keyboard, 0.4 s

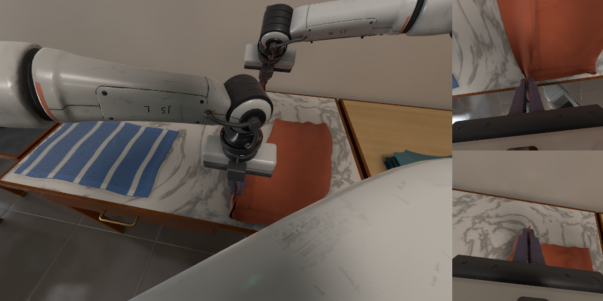R 131 326 573, 11 78 61, 98 0 -17, 4. L 25 405 193, 0 100 0, 98 0 -18, 6. Base. Head -25 52. Camera 684, 0 79 62, 100 0 0

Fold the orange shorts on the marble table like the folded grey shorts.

R> d39 r18 s8 i1 x1 L> d18 r10 s3 x1
